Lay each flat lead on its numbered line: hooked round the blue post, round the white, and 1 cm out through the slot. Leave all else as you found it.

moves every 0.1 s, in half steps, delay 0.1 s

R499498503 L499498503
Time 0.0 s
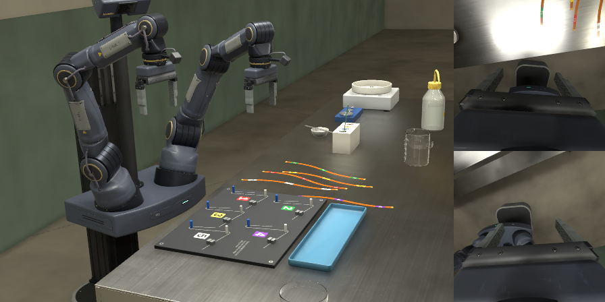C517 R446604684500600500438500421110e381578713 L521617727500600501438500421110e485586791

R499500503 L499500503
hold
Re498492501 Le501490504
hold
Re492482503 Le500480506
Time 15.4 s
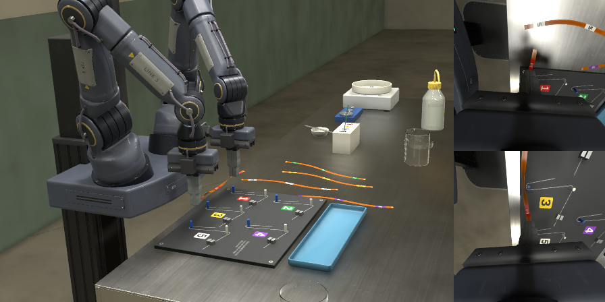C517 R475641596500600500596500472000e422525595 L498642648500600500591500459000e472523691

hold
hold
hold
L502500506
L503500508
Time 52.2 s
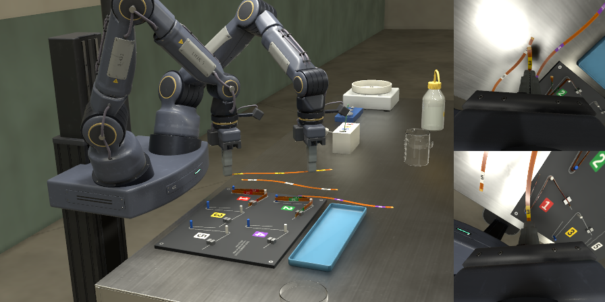C517 R492638634500600500533500406000e445523612 L547639640501600500515500401000e517543702

R436500400498460501500 L415500484500458500500
R439502403498460501500 L410500482498458501500
R442502400499458503500 L405502479498456501500
R446502398501458502500 L401504479501456502500e458482473
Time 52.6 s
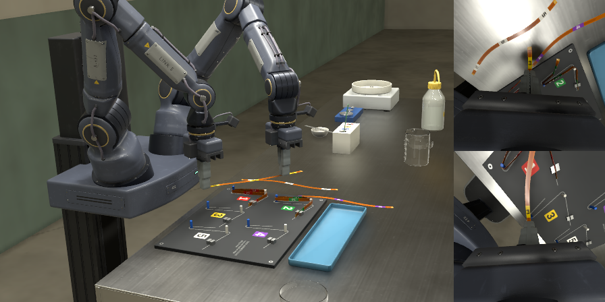C517 R478638612500600500560500420000e428521604 L528639636501600500546499411000e508537698

R447504396500456500500 L394506477501454502500e454484468
R448506400497454499500 L389506475500454500500e446484462
R452506403498454501500 L387506471500454500500
R456506408498456501500 L389508470498454501500
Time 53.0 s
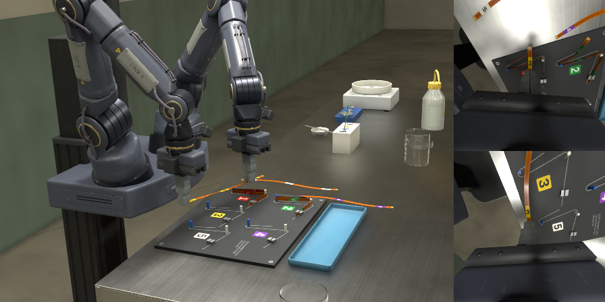C517 R468639592500600500580500441000e418521601 L508641631500600500570500429000e498533691

R465504421498462501500 L401506472498460501500
R472504436498468501500 L415506476500468500500
R482502456498478501500 L439504484501476502500
R489502474498486501500 L462502490501486502500
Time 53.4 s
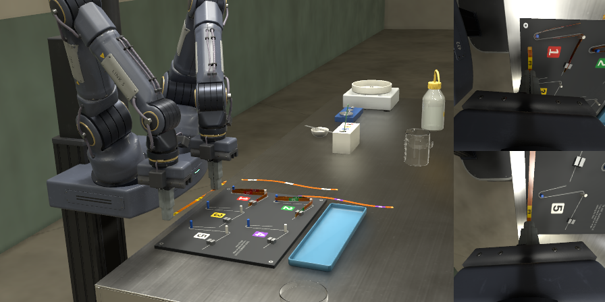C517 R460641573500600500595500468000e416522599 L485643624501600500589500455000e484531683

R494498489 L485500499500494500500
hold
R498498501499500498500 L501498504
hold
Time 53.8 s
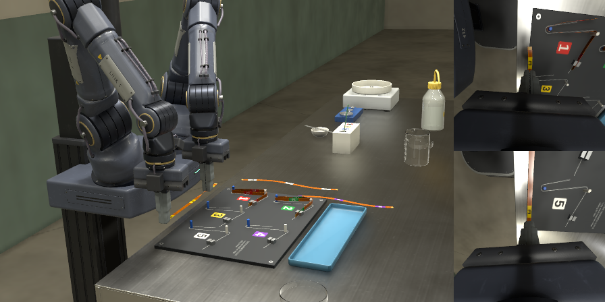C517 R459641571500600500596500472000e416523598 L481643623500600500591500459000e481531681

hold
R501508502 L504518505506500498500
R503518503498496501500 L504536505509500497500
R507516502498492501500 L507536502509502495500
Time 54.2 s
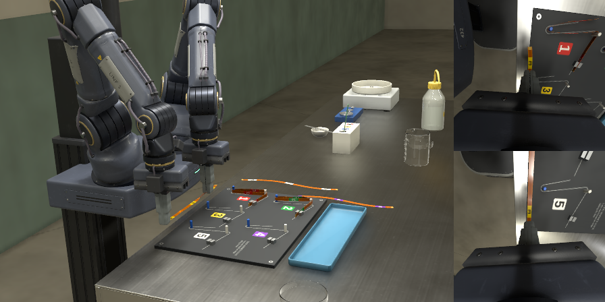C517 R459643571500600500596500472000e416523598 L481645623501600502591500460000e480532680

R515506499500488500500 L509526501507506495500
R530498493500482500500 L511514500507512495500
R546496487500476500500 L514508497506522498500
R560496484500470500500 L517502494504538499500
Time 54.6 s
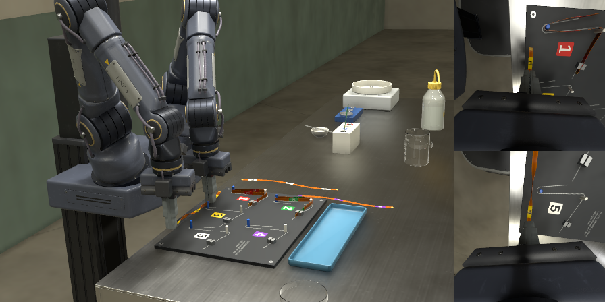C517 R464644569500600500599500484000e420525595 L483650622504600508588500453000e480537674

R567498486498468501500 L516500492501548497500e523510498
R567500492498470501500 L511498494499546498500
R568498499500474500500 L509498495500542500500
R575492507499472498500 L508498493500544500500
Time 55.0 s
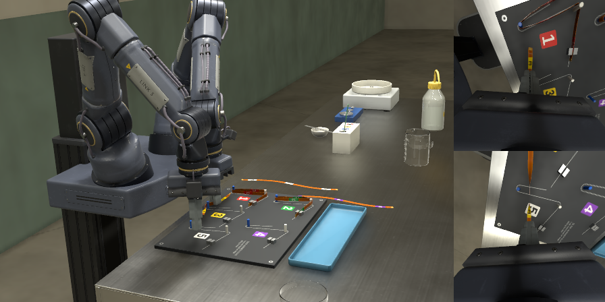C517 R479644567499600500600501506000e428528589 L486651620507600507569500427000e484539673

R584484514499470498500 L507498491499546498500
R589480527500470500500 L507498491495548498500
R590480537500468500500 L505498490492552496500
R583486546500468500500 L504498488488554496500
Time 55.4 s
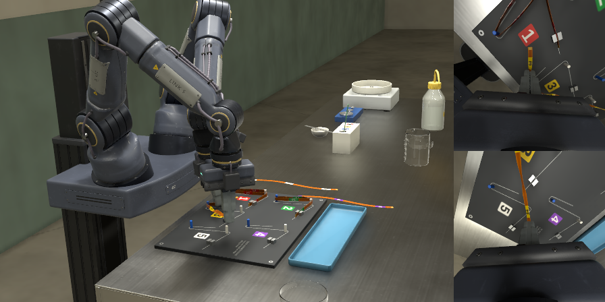C517 R497641570499600500596501528000e437532587 L488651617510599502539498408000e487539674

R579492554499466498500 L502498489486554497500
R575494566499466498500 L502498489484550497500
R565496572500466500500 L501496491482540498500e525496521
R556496577500466500500 L501496496482526498500
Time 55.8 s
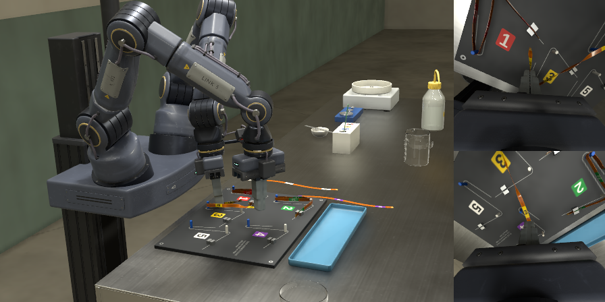C517 R514639583500600500586500552000e448536588 L488651614510599487501487401000e490538677

R545498575499466498500 L502498499483512500500
R530502566499468498500 L503498501484504502500
R520510548500472500500 L503498501484500504500
R514520531500478500500 L503498501484500504500
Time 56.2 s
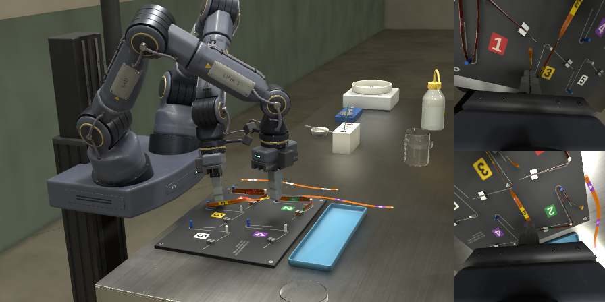C517 R522640596500600500572500569000e457539591 L489650614508597475492476403000e492536681

R510528516500484500500 L503498503487500505500
R506532504 L503498503491498505500
R502534493 L503498501495498504500
R496526482499510498500 L503498501497500503500
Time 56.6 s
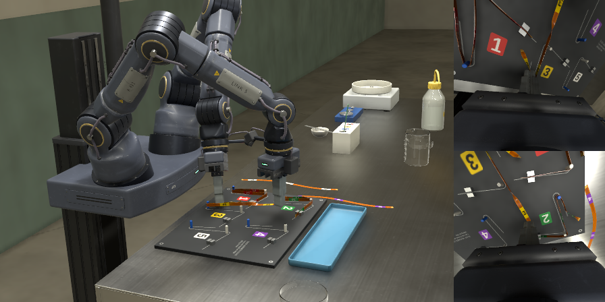C517 R525647600499600500563501578000e462542591 L489650614504594466492466406000e494535684

R490514474499520498500 L503500503499500504500
R484506468499532498500 L503500501501502504500
R480502463500544500500 L504498501501506502500
R474498463500550500500 L504498499501512502500
